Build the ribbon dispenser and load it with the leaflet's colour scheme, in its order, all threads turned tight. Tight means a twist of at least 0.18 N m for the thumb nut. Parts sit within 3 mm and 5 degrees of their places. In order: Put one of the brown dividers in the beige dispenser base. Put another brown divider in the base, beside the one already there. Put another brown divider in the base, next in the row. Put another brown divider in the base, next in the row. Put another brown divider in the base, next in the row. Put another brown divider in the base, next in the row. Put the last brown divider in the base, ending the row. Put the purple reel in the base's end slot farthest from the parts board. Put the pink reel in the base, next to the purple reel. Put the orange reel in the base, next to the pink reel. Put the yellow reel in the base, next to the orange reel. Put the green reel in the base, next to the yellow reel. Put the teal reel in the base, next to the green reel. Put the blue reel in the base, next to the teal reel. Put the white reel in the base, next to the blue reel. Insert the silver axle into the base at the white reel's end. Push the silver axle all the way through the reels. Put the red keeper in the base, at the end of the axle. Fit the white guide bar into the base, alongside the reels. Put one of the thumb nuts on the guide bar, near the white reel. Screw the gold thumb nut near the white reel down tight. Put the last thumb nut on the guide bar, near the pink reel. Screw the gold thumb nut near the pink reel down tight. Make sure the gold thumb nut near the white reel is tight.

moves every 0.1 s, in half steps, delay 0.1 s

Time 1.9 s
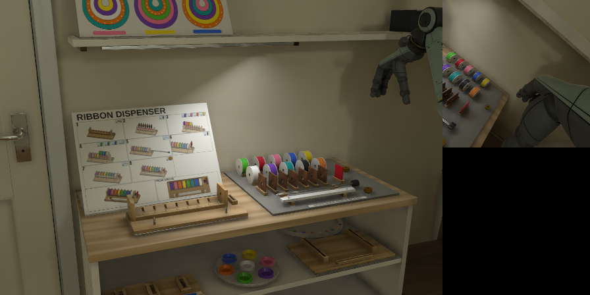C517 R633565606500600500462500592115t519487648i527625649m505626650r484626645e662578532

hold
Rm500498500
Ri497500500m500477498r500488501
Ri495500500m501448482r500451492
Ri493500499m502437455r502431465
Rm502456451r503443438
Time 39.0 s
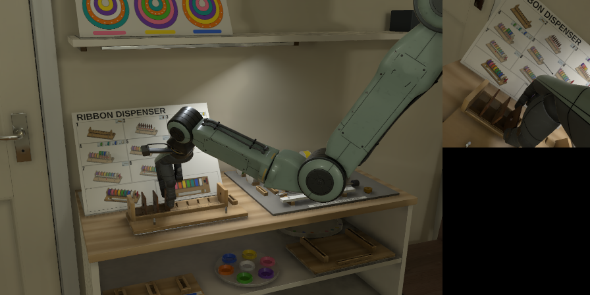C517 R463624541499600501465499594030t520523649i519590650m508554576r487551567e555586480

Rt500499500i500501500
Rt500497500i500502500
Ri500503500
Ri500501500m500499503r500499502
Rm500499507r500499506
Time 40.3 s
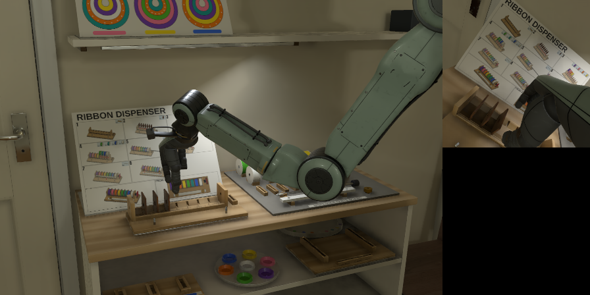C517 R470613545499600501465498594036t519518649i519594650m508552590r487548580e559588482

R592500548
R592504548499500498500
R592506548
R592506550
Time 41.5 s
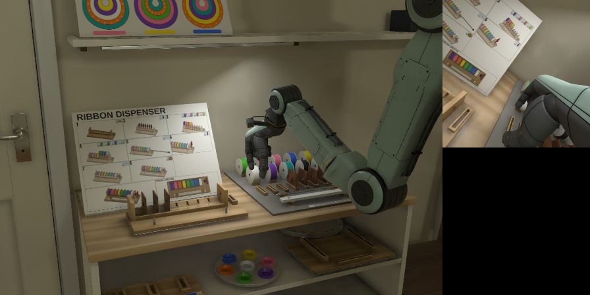C517 R532615577499600500465500594036t519518649i519594650m508552590r487548580e588595484

R590504549
R582504546
R570504537
R549502526
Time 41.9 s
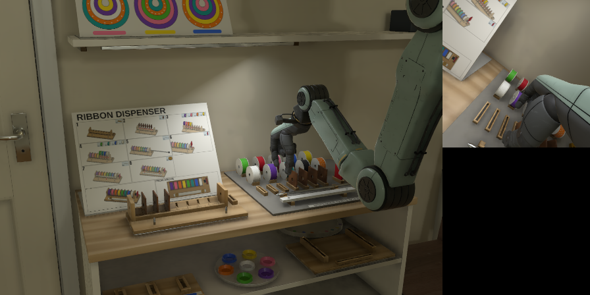C517 R549616587499600500465500594036t519518649i519594650m508552590r487548580e591595487

R529502514
R513500506
R503500501
R500500500
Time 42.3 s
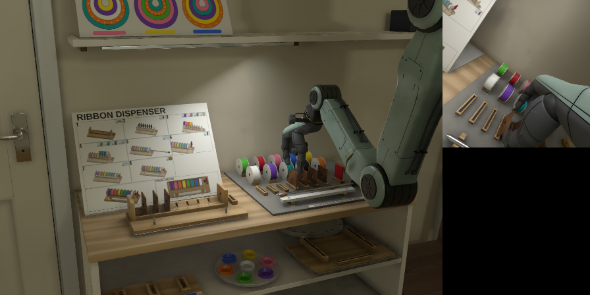C517 R557616591500600500465500594036t519518649i519594650m508552590r487548580e593595488

hold
R500502500t500501500i500499500
R500512500
R500522500
R500532500
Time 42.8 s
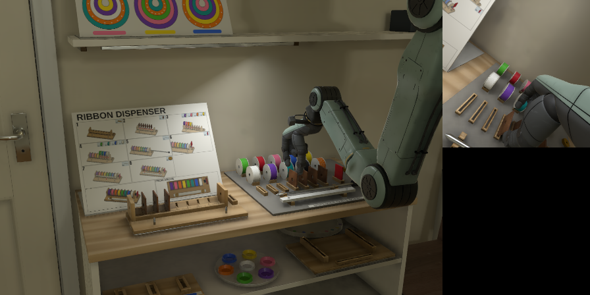C517 R557619591500600500465500594035t520518649i519593650m508552590r487548580e593595488

R500538500t500502500i500497500
R500532500t500505500i500494500
R500520500t500505500
Rt500505500i500494500
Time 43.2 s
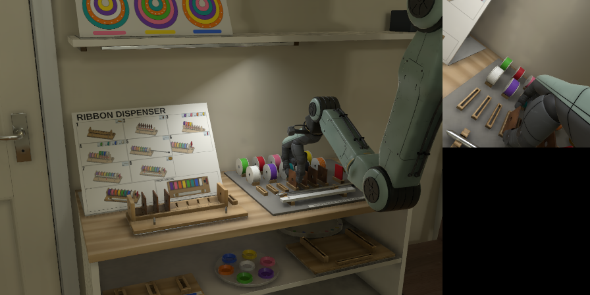C517 R557625591500600500465500594031t520521649i519590650m508552590r487548580e594596486

Rt500503499i501496499
Rt500507499i501492499m500500497r500500498
Rt501512498i502488498m500499496r500500496
Rt501513498i502487498m500500496
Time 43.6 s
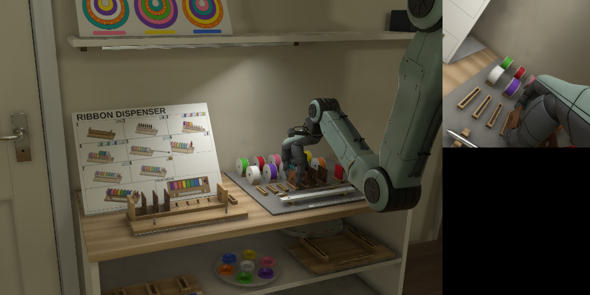C517 R557626591500600500465500594029t520522649i520588650m508552588r487548578e594596485

R500490500t501514498i502486498m500500496r500500496
R500476500m500500496r500500497
R497452499m500500496r500500497
R492434495i501487497m500500496r500501497
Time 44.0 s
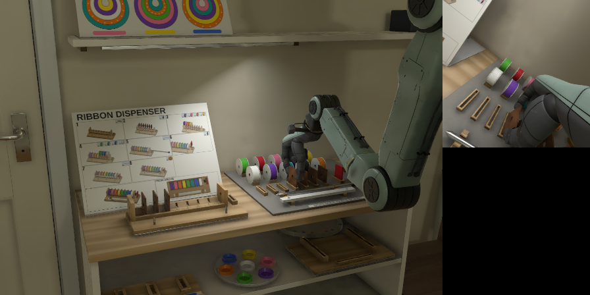C517 R557622591500600500465499594028t520523649i520587650m508552582r487548574e594596486

R473430485
R451442472500498500500m500500496r500501497
R429464461
R416482453503500501500m500501498r500501497
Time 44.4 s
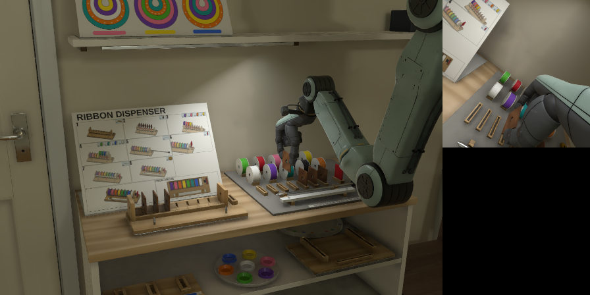C517 R549608586500600501465499594028t520523649i519587650m508552578r487550570e591594489

R410494451
R410498449503500501500m500502499r500502499
R412500450
R412502450503500501500
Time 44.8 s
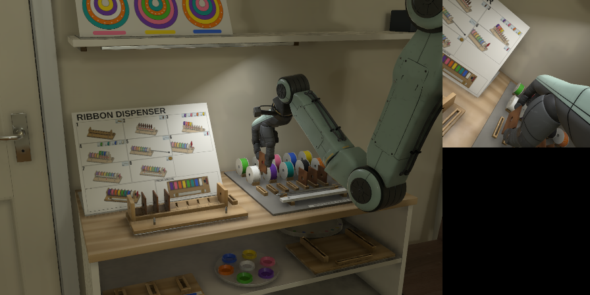C517 R527607574499600504465496594029t520523649i519587650m508554576r487552568e584595485

R410502451
R410500449503498503500
R412498450
R412500450
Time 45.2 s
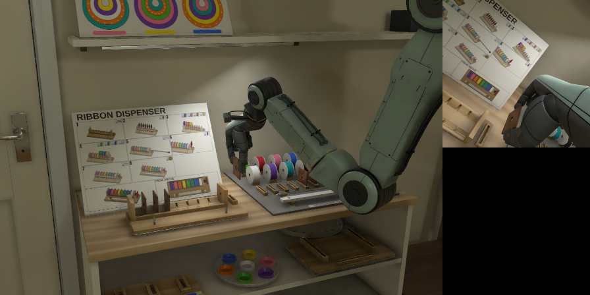C517 R509607564499600506465494593029t520523649i519587650m508554576r487552568e579594482

R412500450503500503500
R412500450
R412500450
R412502450503500501500
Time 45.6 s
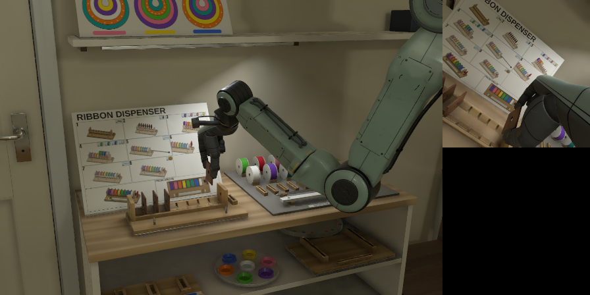C517 R487607552498600508465492593029t520523649i519587650m508554576r487552568e568591481

R418512454503500503500
R430522463
R455538477501498502500
R479546489
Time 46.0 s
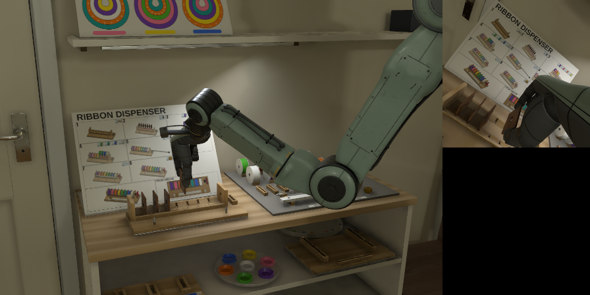C517 R472611544497599510465490593029t520523649i519587650m508554576r487552568e562589479

R495542498
R500530500
R503516501
hold
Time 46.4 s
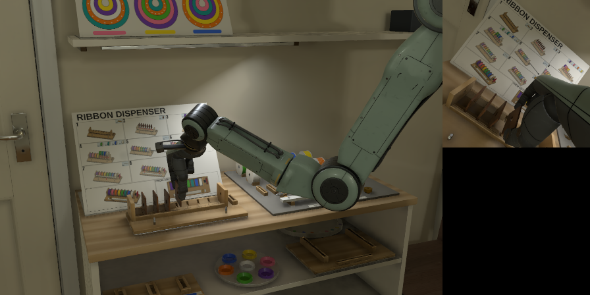C517 R471619544497599510465490593029t520523649i519587650m508554576r487552568e563590478

hold
R500498500
R498500501
R498502501
R498506501
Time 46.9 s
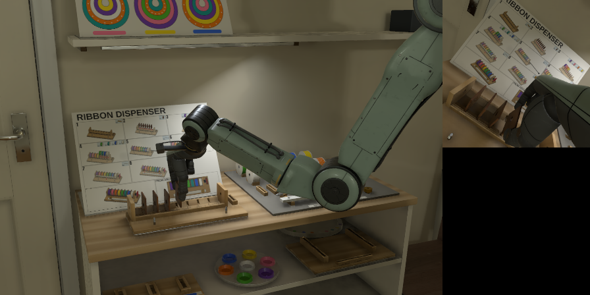C517 R471619544496599510465490593029t520523649i519587650m508554576r487552568e563590478

R498508501
R499508498
R502506495
R501506497
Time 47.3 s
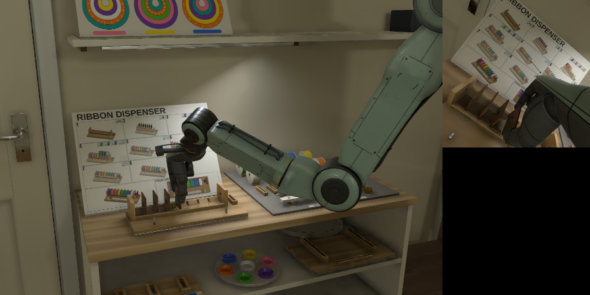C517 R470621543496599510465490593029t520523649i519587650m508554576r487552568e563590478

R499508503496502500500
R500510504490502497500
R498510507490500495500
R497510508489500494500
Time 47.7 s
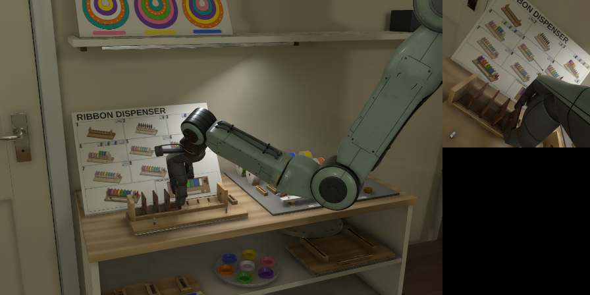C517 R470623544498600505466494594029t520523649i519588650m508554576r487552568e562590478

R498506505492500497500
hold
hold
hold
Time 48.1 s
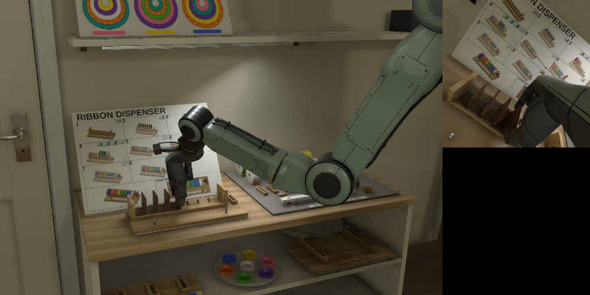C517 R470624545500600501465499594029t520523649i519587650m508554576r487552568e560588481

Rt501509499i501491499
Rt500502500i500498500
Rt500499500i500501500
hold
Rt500499500
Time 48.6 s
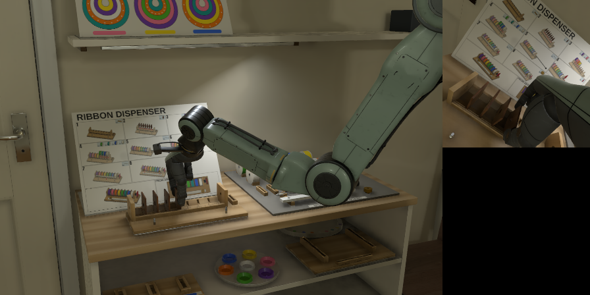C517 R470624544500600501465499594032t519521649i519589650m508554576r487552568e560588481

Rt500499500i500501500
Rt500498500i500502500
Rt500498500i500502500
Rt500499500m500499502r500499502
Rm500499507r500498506
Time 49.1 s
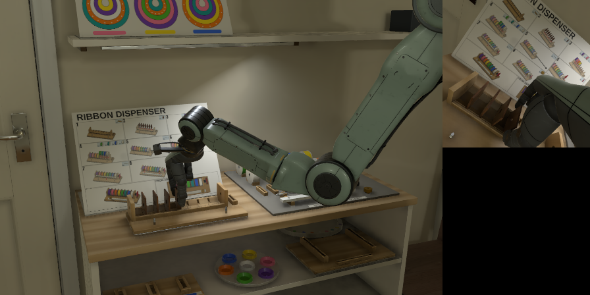C517 R470624544500600501465499594035t519519649i519591650m508554576r487552568e560588481

R500494500t500499500i500502500r500497508
R500478500i500503500m500500507r500498508
R503462501m500500507r500499505
R508456503m500499506r500500503
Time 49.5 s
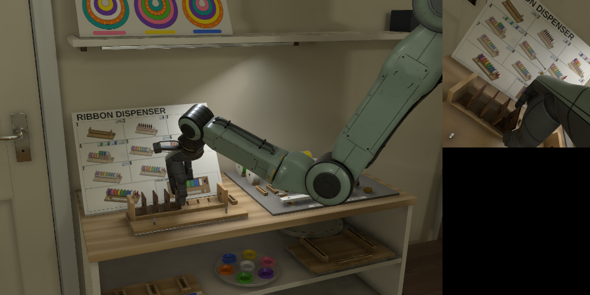C517 R470620545499600501465499594036t519519649i519594650m508553584r487549577e559588481

R521458511
R549468526r500500501
R575482540497500499500
R589494547
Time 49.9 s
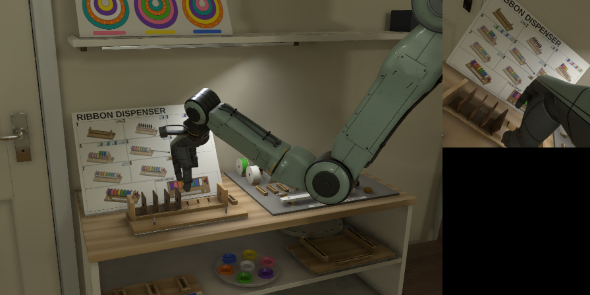C517 R476613547500600501465499594036t519518649i519594650m508552589r487549579e561588482

R594502549
R593506548
R593506548
R594504549
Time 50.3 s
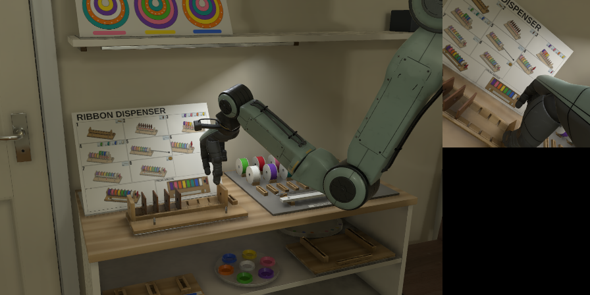C517 R499613559499600500465500594036t519518649i519594650m508552589r487548579e575593483

R593504548
R592504548
R594506549
R594504549
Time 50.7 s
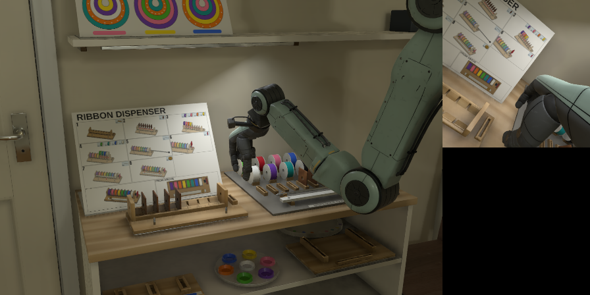C517 R517614569499600500465500594036t519518649i519594650m508552589r487548579e582595483

R593506548
R592504548
R594504549
R594504549
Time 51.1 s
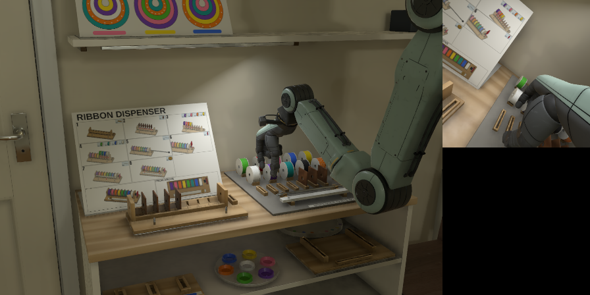C517 R541615581499600500465500594036t519518649i519594650m508552589r487548579e590595485

R589504547
R581504544
R569504535
R550502524
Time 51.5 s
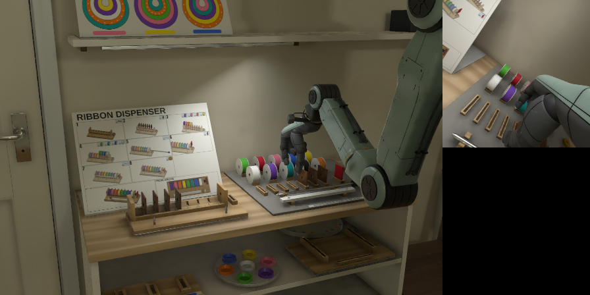C517 R560616591499600500465500594036t519518649i519594650m508552589r487548579e594595489

R529502514501498497500
R511500506
R503500501500500500500
hold
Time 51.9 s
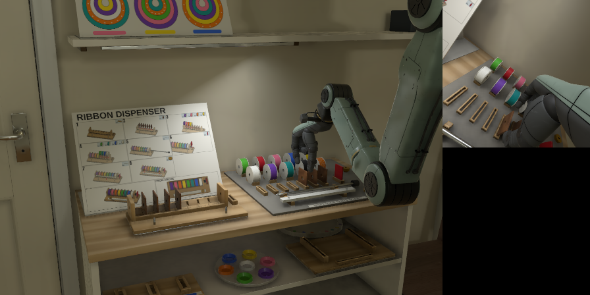C517 R565616593500600500464500593036t519518649i519594650m508552589r487548579e595594490

R500500500
R500502500i500499500
R498512501t500501500
R498524501
R501534502
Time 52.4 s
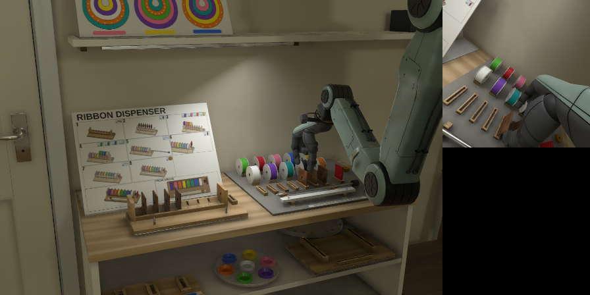C517 R565618594500600500464500593035t519519649i519594650m508552589r487548579e595595489

R501536502t500502500i500498500
R500530500t500505500i500495500
R500520500i500495500
Rt500505500i500495500
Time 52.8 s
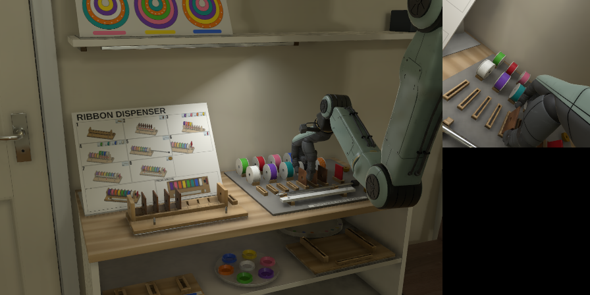C517 R565625594500600500464500593031t520522649i519590650m508552589r487548579e596595487

Rt500502500i500498500
Rt500506499i501494499m500500499r500500499
Rt501511498i502489498m500500496r500500496
R500498500t501513498i502488498
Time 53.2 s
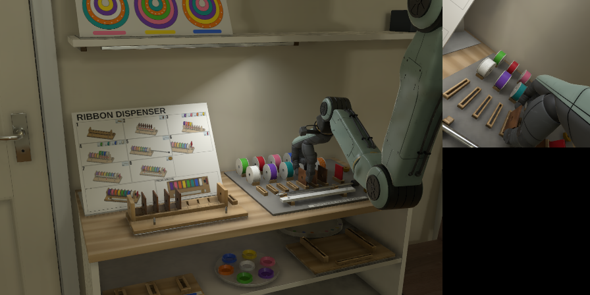C517 R565625594500600500464500593029t519523649i519589650m508552589r487548579e596595487

R500488500t501514498i502487498m500500496r500500496
R499474498i501487498m500500496r500500497
R497448499m500500496r500500497
R490430495m500500496r500501497
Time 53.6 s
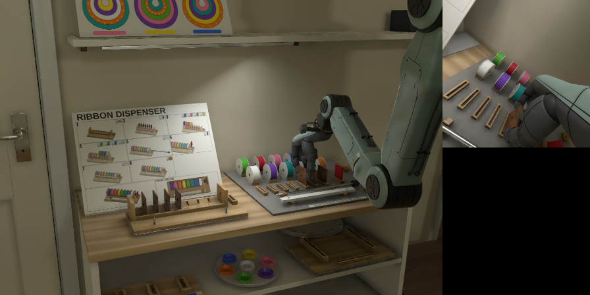C517 R565621594500600500464500593028t520524649i520588650m508552583r487549574e595595489

R469432482500502500500
R445446470502502499500m500500496r500501497
R424468459
R413484452503498501500m500501497r500501497
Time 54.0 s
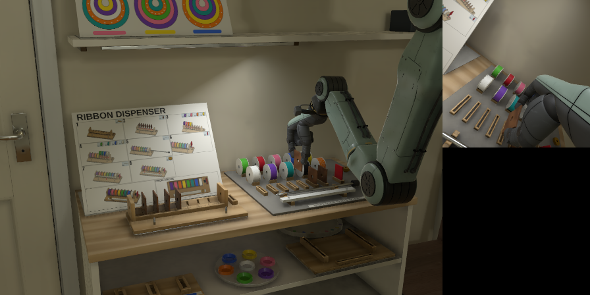C517 R557608589500600502465498594028t520524649i519588650m508552578r487550570e592594490

R410494451
R410500451501500502500
R411502448501500502500m500501500r500501499
R411500448503500503500
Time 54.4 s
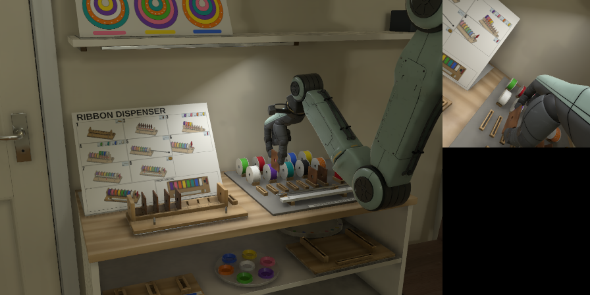C517 R537607578499600503465497594028t520524649i519588650m508553576r487551568e587595485

R410500449
R410500449503500501500
R410500451503498501500
R410500451503498503500
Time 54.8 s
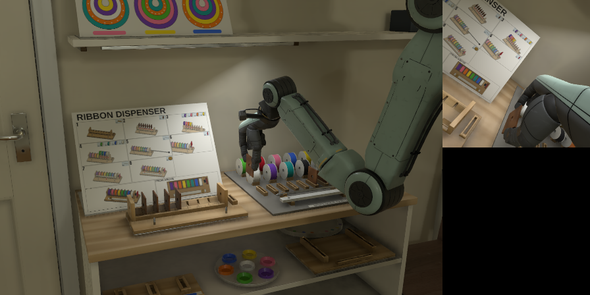C517 R519607568499600506466494594029t520524649i519588650m508554576r487551567e582595482

R410500451
R410500451501500502500
R410500451503500501500
R412504450503500503500
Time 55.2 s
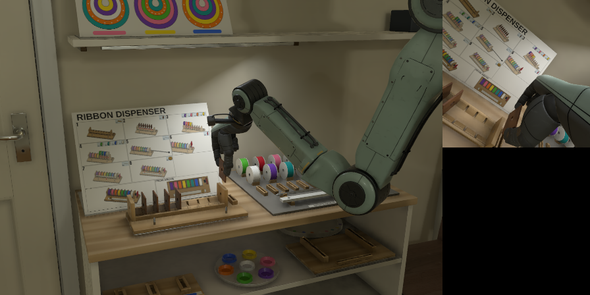C517 R499607557498600507465492593029t520524649i519588650m508554576r487551567e575593481

R418512454
R432522462501500502500
R456538476
R479548491501498502500
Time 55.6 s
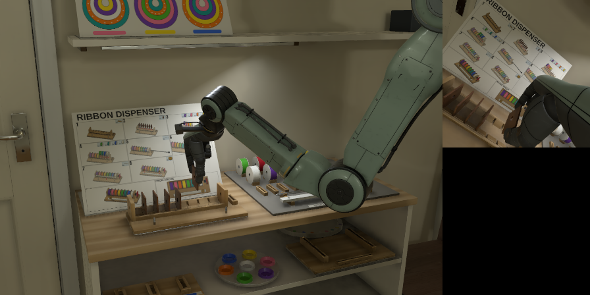C517 R481610548497600509466490593029t520524649i519588650m508554576r487551567e566591479

R495542498
R501528502501500502500
R503514501
hold
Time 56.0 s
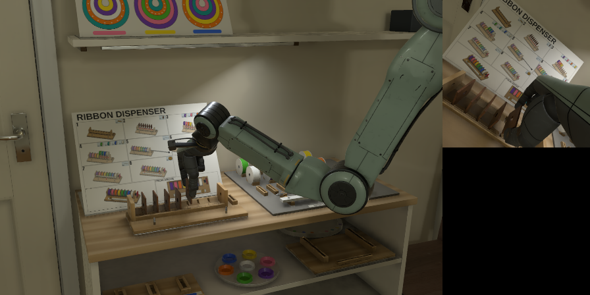C517 R478619546497599510465490593029t520524649i519588650m508554576r487551567e568592477

hold
hold
R500500500
R502502499501498502500
R502506499
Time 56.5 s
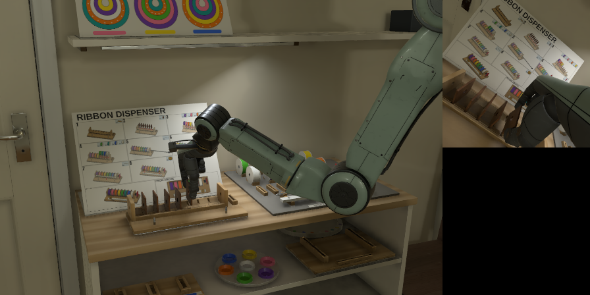C517 R478619546496599510465489593029t520524649i519588650m508554576r487551567e568592477

R500508500
R499508498
R500506496
R501506497497500499500
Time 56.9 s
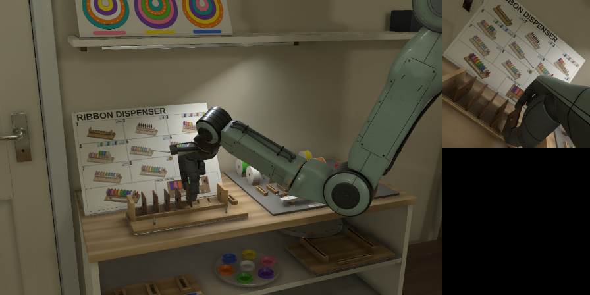C517 R478620546495599510465489593029t520524649i519588650m508554576r487551567e569592477

R501508502495500498500
R498510507490500497500
R497510508488500496500
R497508508490500495500
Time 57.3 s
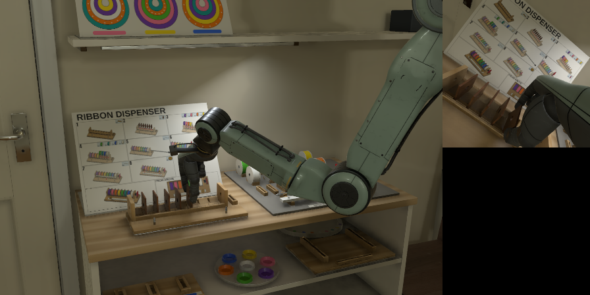C517 R478622546497600506464493593028t520524649i519589650m508554576r487551567e568592478

R500506504492500497500
hold
hold
Rt500511498i502489498
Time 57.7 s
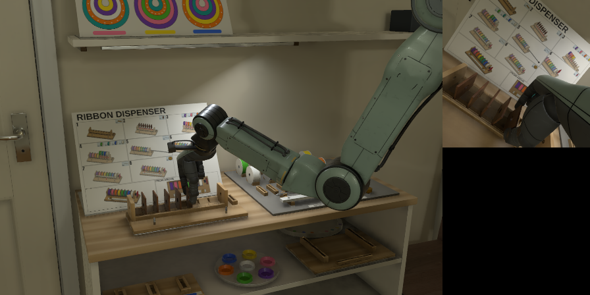C517 R478624547499600500464500593028t520524649i519589650m508554576r487551567e565591480

Rt500505499i501495499
Rt500499500i499500500
Ri499501500
Ri500501500
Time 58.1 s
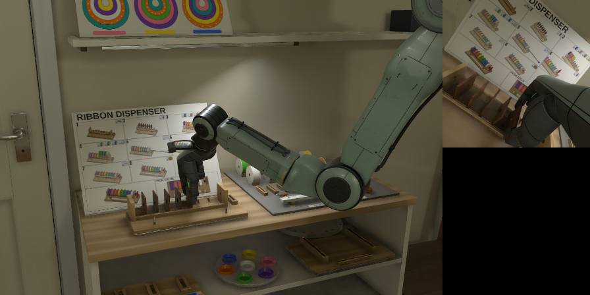C517 R478624547499600500464499593031t519522649i519590650m508554576r487551567e566591480

Rt500499500i500501500
Rt500498500i500502500
Rt500497500i500502500
Rt500498500i500501500m500500501r500499501
R500486500t500497500i500503500m500499506r500498506
R500468500i500502500m500500507r500499507
